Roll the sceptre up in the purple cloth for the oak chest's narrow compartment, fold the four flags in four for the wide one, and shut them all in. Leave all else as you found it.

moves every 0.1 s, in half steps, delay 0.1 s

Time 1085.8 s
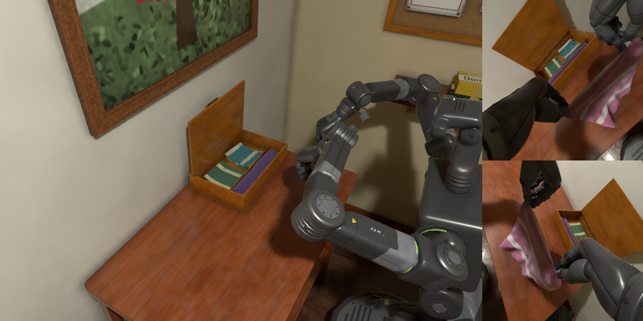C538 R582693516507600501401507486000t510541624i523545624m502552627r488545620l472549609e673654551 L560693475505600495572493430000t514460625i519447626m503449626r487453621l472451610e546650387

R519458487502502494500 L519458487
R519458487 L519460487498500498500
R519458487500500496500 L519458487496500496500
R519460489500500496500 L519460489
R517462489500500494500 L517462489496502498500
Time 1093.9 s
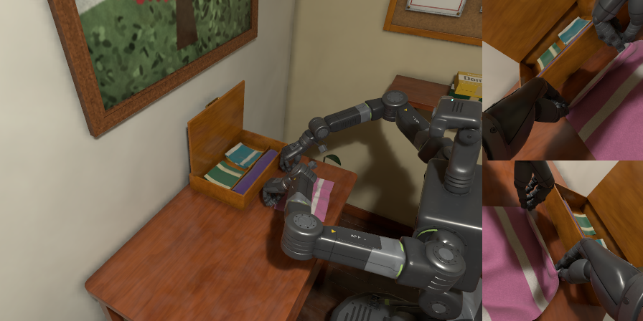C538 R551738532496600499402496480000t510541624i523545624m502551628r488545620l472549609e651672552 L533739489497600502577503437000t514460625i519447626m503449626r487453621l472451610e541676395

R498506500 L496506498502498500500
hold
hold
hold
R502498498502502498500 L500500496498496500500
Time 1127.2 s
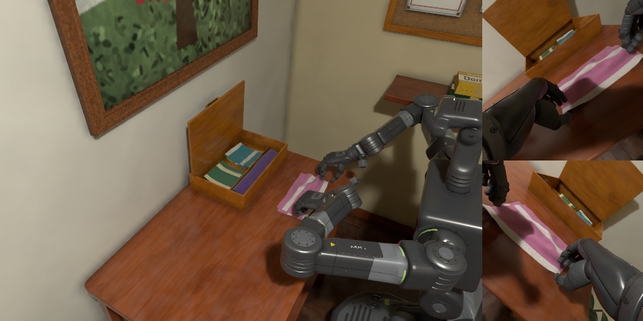C538 R590735519488599500405489530023t515528624i521566625m504566625r487566622l473568610e684676555 L564735471497599516577512438023t515472625i521434625m504434625r488434621l472432609e539680384

R504474498498488492500 L481468481494498500500
R502476498500488496500 L475470478496496502500
R502478498502490496500 L473470478496494502500
R504478500502490496500 L473472478496494502500
R504480500500490496500 L473472478496494504500
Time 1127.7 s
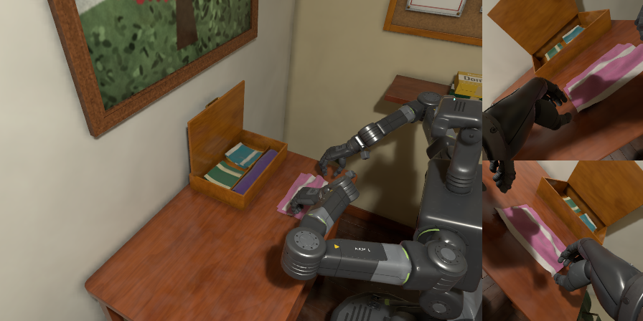C538 R591729519495600499402495520023t515528624i521566625m504566625r487566622l473568610e686674554 L558727466496599510580509440023t515472625i521434625m504434625r488434621l472432609e539674379

R502478500500490496500 L473472476
R502478498502490496500 L475472478498496502500e503480476
R504478498502490496500 L473472478498494502500e505476480
R504480500500490498500 L473472478496494504500
R502480500500490498500 L475472478
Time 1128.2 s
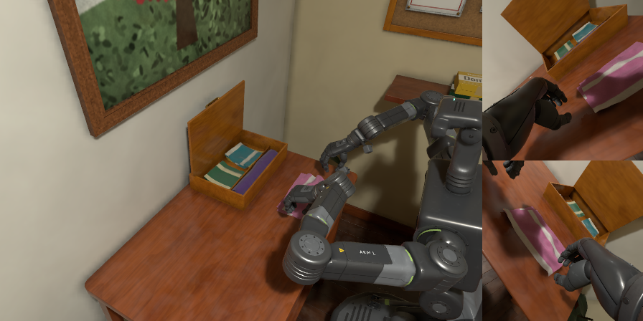C538 R592724519498600500401498511023t515528624i521566625m504566625r487566622l473568610e687672554 L551720461494600507582509444023t515472625i521434625m504434625r488434621l472432609e539669373

R502484498502492498500 L481476483498496502500
R502486498502494498500 L485482487
Re502492498 L493490492
hold
hold
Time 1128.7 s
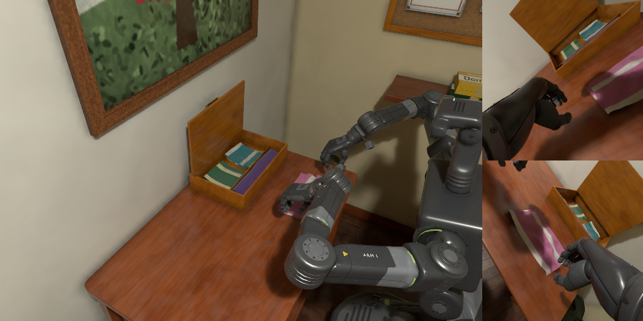C538 R593721520500600500400500505023t515528624i521566625m504566625r487566622l473568610e688671554 L547716458492600505583509445023t515472625i521434625m504434625r488434621l472432609e540667368

hold
R498504496500504500500t500505500i500495500m500495500r500494500l500495500
R494512496500510502500
R490522493502518506500t500505500i500495500r500494500l500494500
R487526491504522508500t500504500i500495500m500495500r500494500l500494500
R487528491502522508500t500504500i500495500m500495500r500494500l500494500
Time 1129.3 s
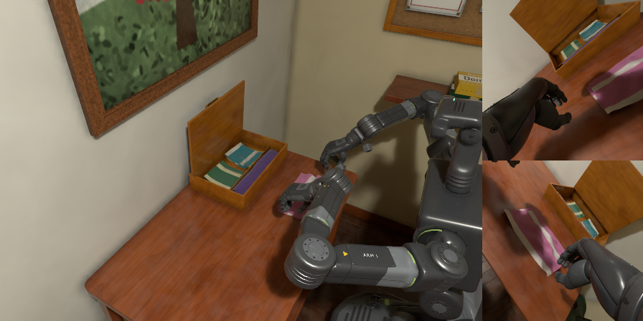C538 R591724519498600501401498513014t515532624i521561625m504561625r487560622l473563610e686671554 L547716458492600505583509445023t515472625i521434625m504434625r488434621l472432609e540666368

R487530491502524508500t500504500i500495500r500494500l500494500
R487530491504524508500t500504500i500494500m500495500r500494500l500494500
R489530491504522508500t500504500i500495500m500495500
R490530493502518508500t500504500i500495500m500495500
R492532496502516506500t500504500m500496500
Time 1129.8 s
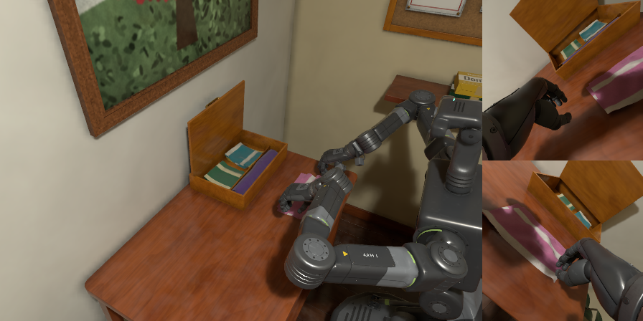C538 R587732518491600504406490533001t515538624i521554626m504554625r487552622l472554610e677672555 L547716458492600505583509445023t515472625i521434625m504434625r488434621l472432609e540666368

R496526496502512504500t500504500e472506500
R498518496502508504500t501505498i499496498m500498499e482500501
R498508498t501512496i499493497m500497499e490502499
R500502498i499493497
Rt501504499i500497499m500499500
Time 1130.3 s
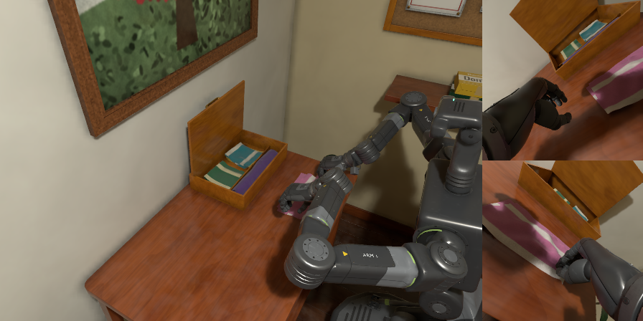C538 R586739517487599506410486541000t515542624i521551626m504550625r487551622l473553610e672674556 L547716458492600505583509445023t515472625i521434625m504434625r488434621l472432609e540666368

Rt501503499
hold
hold
R502502498500502500500
R502508498
R500510498
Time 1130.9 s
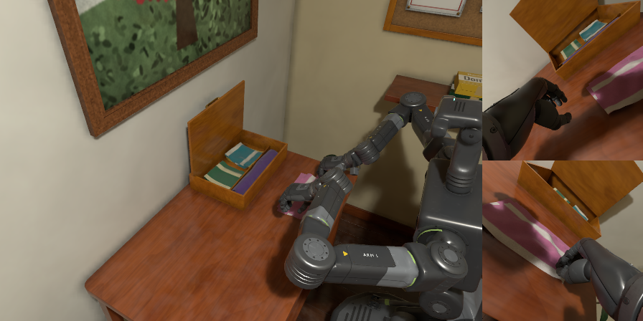C538 R586739517487599506410486542000t515542624i521552626m504550625r487551622l473553610e671675556 L547716458492600505583509445023t515472625i521434625m504434625r488434621l472432609e540666368

R500508500
R502504498i500496499r500498500l500499500
R502500498t501510497i499491497m500497499r500496500l500496500
Rt502517493i499487495m501496498
Rt503519492i498487495m501495498
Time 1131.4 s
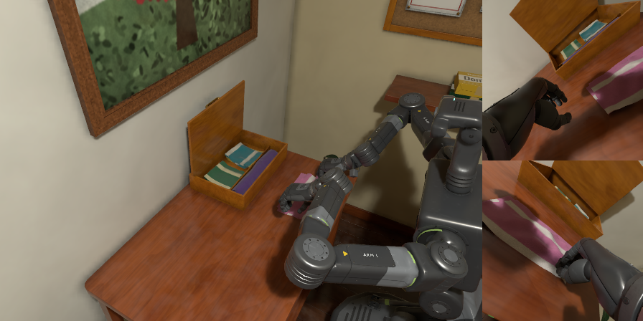C538 R586741517487599506410486542000t514542624i521551626m504549625r487548622l472551610e671676556 L547716458492600505583509445023t515472625i521434625m504434625r488434621l472432609e540666368

hold
R498498500t502505497i499498499m500505500r499509501l498507501
Rt501483501i501518501m499517501r498523502l497520502
R496498500500500498500t501471501i501530500m499534502r498532501l499533500
R496498500t501468501i501528500m500525500r500527499l501527499
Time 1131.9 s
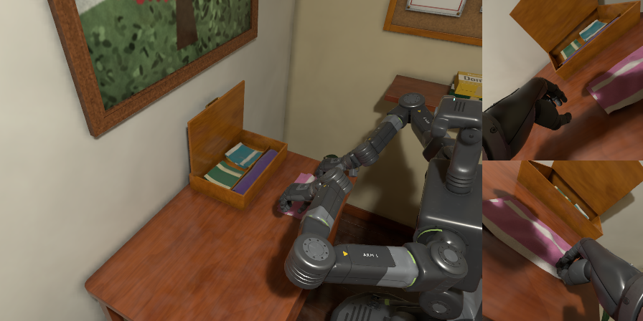C538 R585741517488599506410486542005t515538623i522557627m504559626r486561624l470561611e671676556 L547716458492600505583509445023t515472625i521434625m504434625r488434621l472432609e540666368

R494496500500500498500i499519499r502515498
R494498502498500498500t500484500i499509499m500508499r502507498l502508498
R494500502t500490499r501503499
R496500502500500498500t500493500m500504500
R496500500
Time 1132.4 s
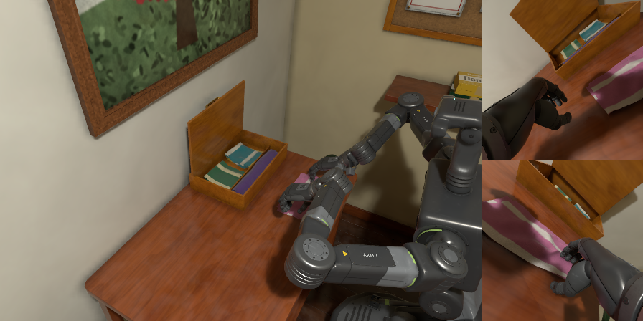C538 R583741518489599505410488542059t515509624i521583625m504583626r487583622l472586609e669675556 L547716458492600505583509445023t515472625i521434625m504434625r488434621l472432609e540666368

R496498500498500498500
R496498502498500496500
R494498502t500499500
R494498502500500498500t500501500
R494498500498500498500t500504500
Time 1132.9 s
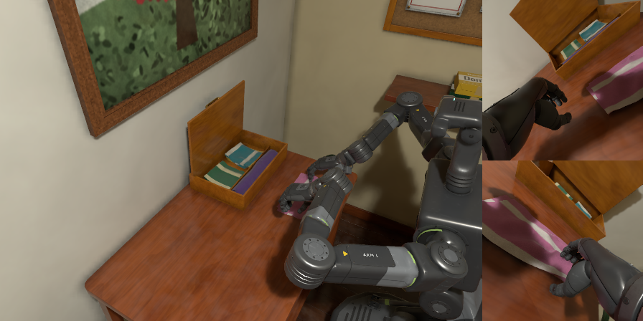C538 R582741519492600504410491542063t515505624i521583625m504584625r487584622l472586609e668674555 L547716458492600505583509445023t515472625i521434625m504434625r488434621l472432609e540666368

R494496502t500505500
R494496502
R494498502500500498500
R494498502
R494496502
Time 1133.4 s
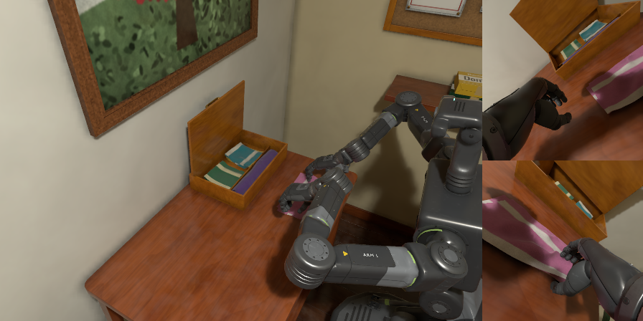C538 R580741520494600503410494542059t515510624i521583625m504584625r487584622l472586609e666674555 L547716458492600505583509445023t515472625i521434625m504434625r488434621l472432609e540666368

R494498502
R496498500
R498498500500500498500
hold
hold
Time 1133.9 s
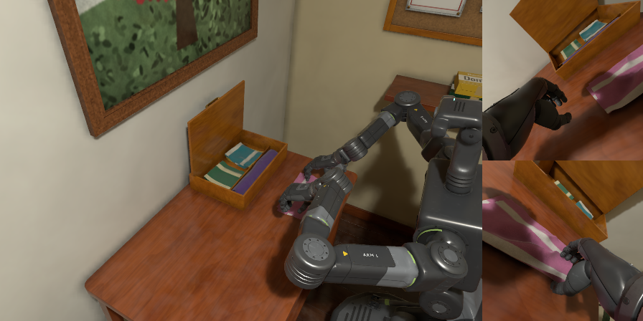C538 R579741520495600503410494542059t515510624i521583625m504584625r487584622l472586609e665673555 L547716458492600505583509445023t515472625i521434625m504434625r488434621l472432609e540666368

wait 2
R502498496498500500500
R504498496
R508496496498500498500
R510496495498500496500
R510496495498500496500
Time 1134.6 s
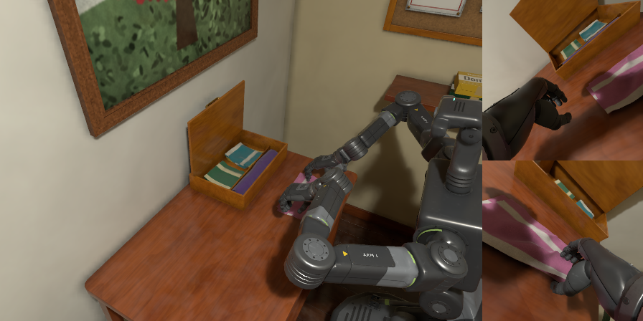C538 R580741520496600501410496543059t515510624i521583625m504584625r487584622l472586609e666673555 L547716458492600505583509445023t515472625i521434625m504434625r488434621l472432609e540666368

R510498495498500496500
R510498495
R510498493500500498500
R510496493e502492500
R510496495
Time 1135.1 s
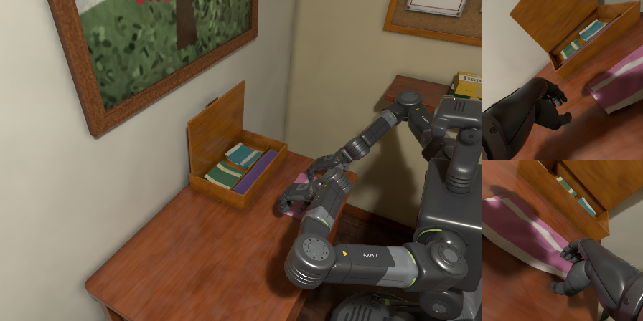C538 R583741519499600501409499543059t515510624i521583625m504584625r487584622l472586609e666673555 L547716458492600505583509445023t515472625i521434625m504434625r488434621l472432609e540666368

R510498495
R510498495
R508498495
R506498496
hold
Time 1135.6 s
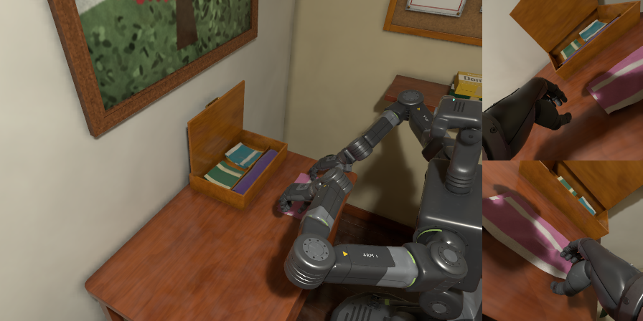C538 R585741518499600501410499543059t515510624i521583625m504584625r487584622l472586609e668672555 L547716458492600505583509445023t515472625i521434625m504434625r488434621l472432609e540666368

hold
hold
R500494498
R500488498
R500480498
R500476498
